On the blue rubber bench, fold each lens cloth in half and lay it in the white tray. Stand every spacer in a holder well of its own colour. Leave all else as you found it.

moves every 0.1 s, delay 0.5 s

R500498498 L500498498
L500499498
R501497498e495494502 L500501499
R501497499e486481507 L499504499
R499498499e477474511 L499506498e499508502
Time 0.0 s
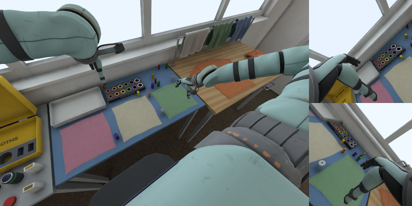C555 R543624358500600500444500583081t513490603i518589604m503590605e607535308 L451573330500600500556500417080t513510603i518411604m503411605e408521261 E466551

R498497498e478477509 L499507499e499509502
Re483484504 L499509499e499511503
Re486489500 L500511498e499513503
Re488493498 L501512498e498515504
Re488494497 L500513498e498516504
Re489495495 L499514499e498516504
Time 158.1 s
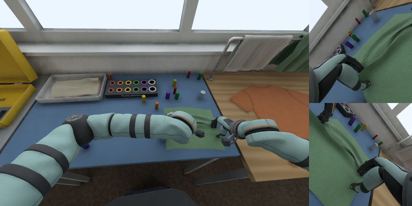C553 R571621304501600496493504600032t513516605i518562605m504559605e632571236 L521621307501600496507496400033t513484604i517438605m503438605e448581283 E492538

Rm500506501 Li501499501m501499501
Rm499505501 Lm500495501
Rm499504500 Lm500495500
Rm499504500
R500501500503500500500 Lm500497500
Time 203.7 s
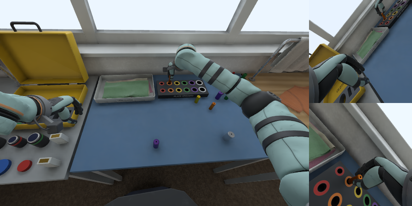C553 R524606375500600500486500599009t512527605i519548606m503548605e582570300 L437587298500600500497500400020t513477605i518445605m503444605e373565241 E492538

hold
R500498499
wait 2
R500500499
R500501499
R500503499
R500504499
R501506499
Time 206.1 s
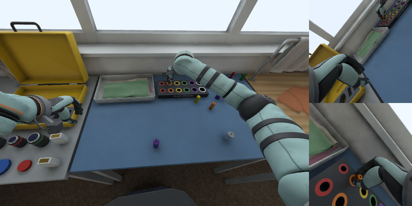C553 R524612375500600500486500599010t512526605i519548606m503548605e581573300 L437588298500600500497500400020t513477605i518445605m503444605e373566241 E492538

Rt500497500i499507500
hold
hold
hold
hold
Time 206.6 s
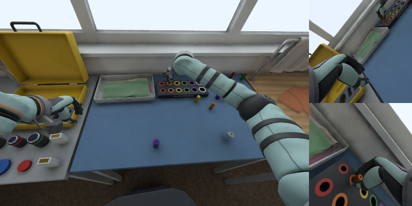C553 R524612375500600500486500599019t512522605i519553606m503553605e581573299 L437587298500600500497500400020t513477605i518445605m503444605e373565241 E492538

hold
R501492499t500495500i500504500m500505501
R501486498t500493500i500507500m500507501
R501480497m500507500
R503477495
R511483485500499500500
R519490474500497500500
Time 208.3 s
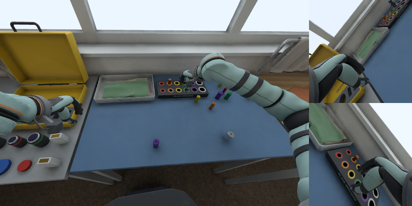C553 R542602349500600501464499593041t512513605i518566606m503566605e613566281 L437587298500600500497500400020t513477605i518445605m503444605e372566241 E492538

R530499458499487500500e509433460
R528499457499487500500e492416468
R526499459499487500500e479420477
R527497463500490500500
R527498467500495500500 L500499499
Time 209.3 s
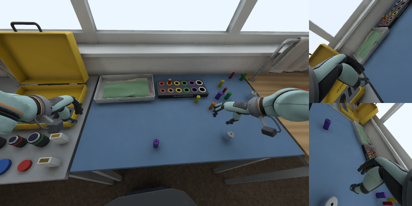C553 R574602306500600500426500567041t512513605i518566606m503566605e623512241 L437588299500600500497500400020t513477605i518445605m503444605e373566242 E492538

R501515499
R501511499
R500505498
R500500498
hold
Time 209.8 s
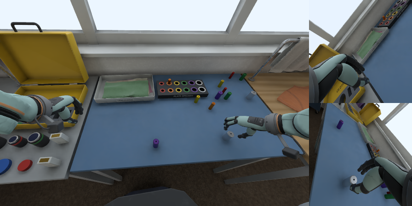C553 R581609296500600500426500567041t512513605i518566606m503566605e625515238 L437588299500600500497500400020t513477605i518445605m503444605e373566242 E492538

hold
Rt501506500i500494500m501495500
hold
Rt500506500i500494500m500495500
Rt500505500i500493500m500495500
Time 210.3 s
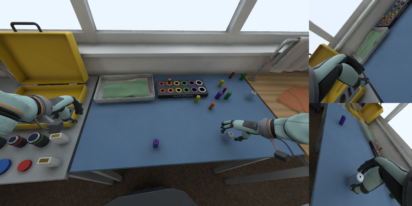C553 R581614296500600500426500567041t512513605i518566606m503566605e626516240 L437587299500600500497500400020t513477605i518445605m503444605e373566242 E492538

Rt500504500i500493500m500495500
Rt500504500i500493500m500495500
Rt500505500i500497499m500495500
Rt500500499m500495500
Ri500499499m500495500
Rt500504499i500496499m500500499
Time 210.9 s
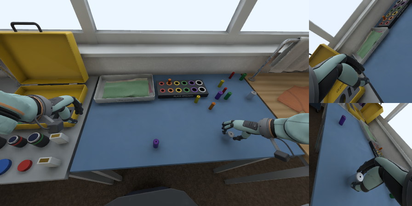C553 R581614296500600500426500567026t513520605i518558606m503560605e626516240 L437588299500600500497500400020t513477605i518445605m503444605e373566242 E492538

Rt501510498i500494499m500500499
Rt501514497i500493498m500500499
Rm500498499
Rt501511498i499492498m500497499
Rt501510498
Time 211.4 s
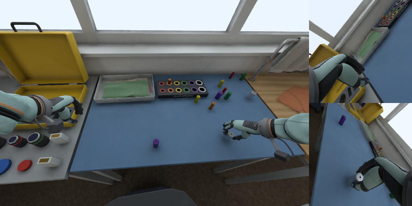C553 R581614296500600500426500567022t513520604i518555605m504554606e626516240 L437588299500600500497500400020t513477605i518445605m503444605e373566242 E492538

hold
hold
hold
hold
R501493499e502502493
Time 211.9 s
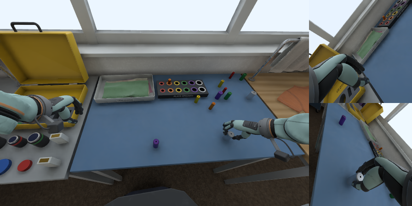C553 R581614296500600500426500567020t512522604i518555606m503555605e626516240 L437588299500600500497500400020t513477605i518445605m503444605e373566242 E492538

R500486499
R500479499
R500473499
R499469504500501500500t501511497i499491497
R498469512500503500500t501512497m500497499
R496480527500507500500
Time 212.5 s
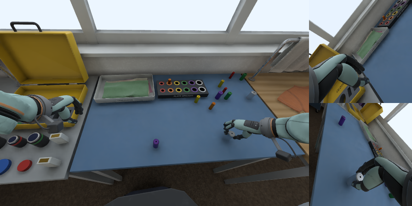C553 R581611296500600500426500567020t512522604i518555606m503555605e626516237 L437587298500600500497500400020t513477605i518445605m503444605e372566242 E492538

R494493541501512500500
R492499546500514501500
R492499547500514501500
R492498547501514500500
R494498547502515500500
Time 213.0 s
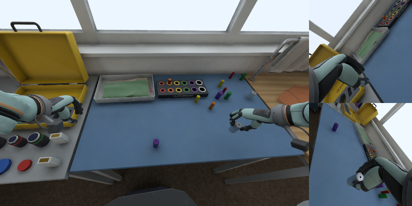C553 R580597303501600500430501571020t512522604i517554605m503555605e623511234 L437587299500600500497500400020t513477605i518445605m503444605e373566242 E492538

R495498547502516500500
R494498548502516500500
R491499548501515500500
R490499547501514499500
R491499546501514499500
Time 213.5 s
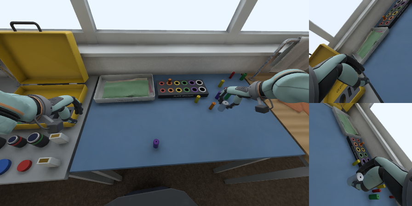C553 R576597329500600499451501587020t512522604i517554605m503555605e629531252 L437587298500600500497500400020t513477605i518445605m503444605e373566242 E492538

R491499545501513499500
R492499542501509499500
R492499538501504499500
R493501533
R495505527
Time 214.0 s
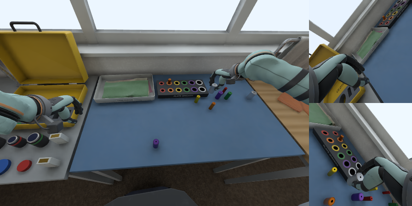C553 R572597355500600499477501597020t512522604i517554605m503555605e621556272 L437587298500600500497500400020t513477605i518445605m503444605e373565241 E492538

R496511517502500500500
R497516508
R499515502
R500511499
R499505498
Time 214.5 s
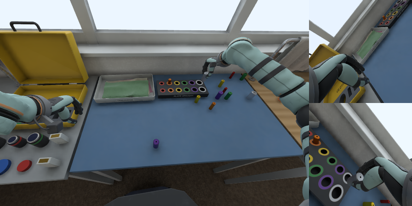C553 R569598376500600499486501599020t512522604i517554605m503555605e607562287 L437587298500600500497500400020t513477605i518445605m503444605e373565241 E492538

R499500499
hold
hold
R499499499
R499501499
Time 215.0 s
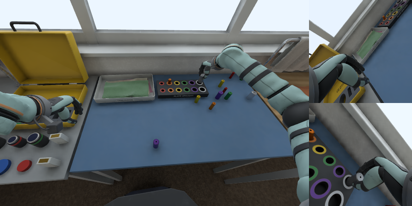C553 R569605378500600500486500599020t512522604i517554605m503555605e605566288 L437587298500600500497500400020t513477605i518445605m503444605e372565241 E492538

R500502499
R500503499
R500506499
R500507499
R500506499
R500504498
R500503498
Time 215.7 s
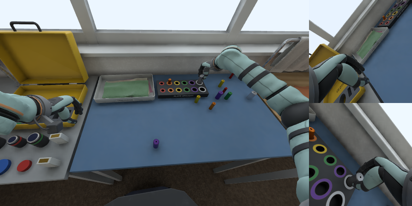C553 R568607378500600500486500599020t512522604i517554605m503555605e605567288 L437587298500600500497500400020t513477605i518445605m503444605e373565241 E492538

R500501499
hold
R499499499
hold
hold
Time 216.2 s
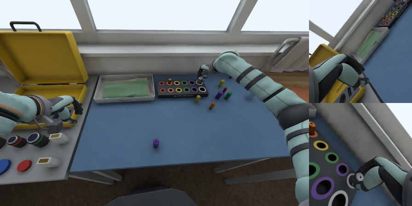C553 R568611378500600500486500599020t512522604i517554605m503555605e604569288 L437587298500600500497500400020t513477605i518445605m503444605e373565241 E492538

Rt501509498i500494498
Rt500503500i500498500m500499500
Rt500499500i500501500m500501500
Rt500499500i500501500m500502500
Rt500498500i500502500m500502500
Rt500498500i500502500m500503500
Rt500494500i500507500m500506500
Rt501495500i500507500m500506500
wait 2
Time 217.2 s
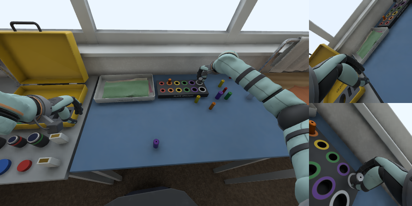C553 R568612378500600500486500599024t512520605i518556606m503556605e604569288 L437587298500600500497500400020t513477605i518445605m503444605e373565241 E492538

hold
hold
hold
hold
R500493499t500499500i500501500m500502500
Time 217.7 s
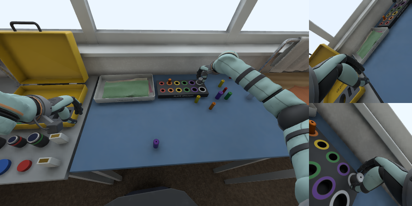C553 R568612378500600500486500599036t512515605i518564606m503563605e604569288 L437587298500600500497500400020t513477605i518445605m503444605e373565241 E492538

R500488499
R500483498
R499479497
R494481490
R488485482
R483491474499495500500
R479496469499490500500
R476498465500486500500
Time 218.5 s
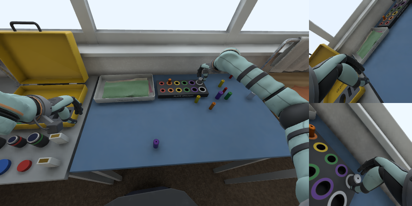C553 R568606378500600501486499599038t512514605i518564606m503565605e605566288 L437587298500600500497500400020t513477605i518445605m503444605e373565241 E492538

R474499462500484500500
R473499461499483501500
R474499462499482501500
R473499461499482500500
R473498461499483500500
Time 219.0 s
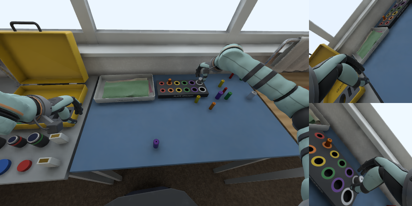C553 R560601366500600501476500597038t512514605i518564606m503565605e611564283 L437587298500600500497500400020t513477605i518445605m503444605e373565241 E492538

R473499461499483501500
R473499462500482501500
R473499462500482500500
R473499461499483500500
R473498461499483501500
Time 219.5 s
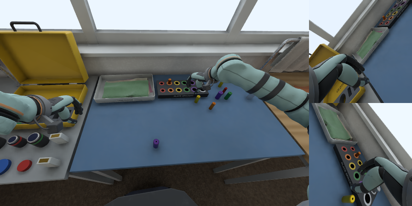C553 R545602345501600501446500584038t512514605i518564606m503565605e616564279 L437587298500600500497500400020t513477605i518445605m503444605e373565241 E492538

R473498461499482501500
R473499461499482500500
R473499462500482500500
R474499463500483501500
R475499464499485500500
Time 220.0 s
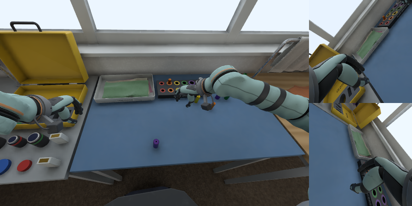C553 R530602324500600501422500563038t512514605i518564606m503565605e615565279 L437587298500600500497500400020t513477605i518445605m503444605e373565241 E492538

R477498466499491500500
R478498469
R481500472
R484503476
R489510484
